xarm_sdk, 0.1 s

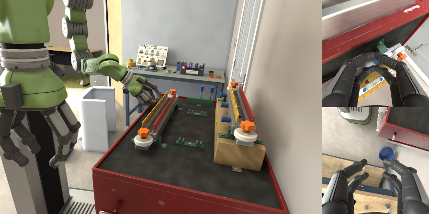R 356 -518 1101, 0 0 -100, 99 14 0, 35, tips 19 -26 147, 18 26 147, -18 25 147, -18 -25 147. L 478 56 1008, 75 24 -61, 15 84 52, 0, tips 19 4 145, 18 -6 144, -18 -4 146, -18 5 146. Base. Camera 583 -791 1315, -9 92 -37, 99 12 5
right.set_servo_cartesian([356.3, -518.4, 1100.8, -179.9, -0.1, 98.1])
right.set_gripper_position(238)
right.move_thumb(18.9, -25.7, 147.1)
right.move_index(18.4, 25.7, 147.1)
right.move_middle(-18.4, 25.2, 147.0)
right.move_ring(-18.4, -25.3, 146.8)
left.set_servo_cartesian([478.4, 56.0, 1008.3, 139.5, 36.7, 142.9])
left.set_gripper_position(0)
left.move_thumb(18.9, 3.6, 144.6)
left.move_index(18.4, -5.7, 144.5)
left.move_middle(-18.4, -4.5, 146.1)
left.move_ring(-18.4, 4.6, 146.3)
base.move(0.0, 0.0, 0.0)

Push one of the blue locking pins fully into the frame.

right.set_servo_cartesian([358.6, -518.5, 1099.9, -179.7, -0.2, 98.1])
right.set_gripper_position(240)
right.move_thumb(18.9, -25.8, 147.1)
right.move_index(18.4, 25.8, 147.1)
right.move_middle(-18.4, 25.3, 147.0)
right.move_ring(-18.4, -25.8, 146.7)
left.set_servo_cartesian([475.9, 57.3, 1017.9, 137.6, 30.9, 137.2])
left.move_thumb(18.6, -21.2, 127.8)
left.move_index(18.4, 30.7, 119.0)
left.move_middle(-18.4, 34.6, 116.0)
left.move_ring(-18.4, -35.3, 116.3)
base.move(0.4, 0.0, 0.0)
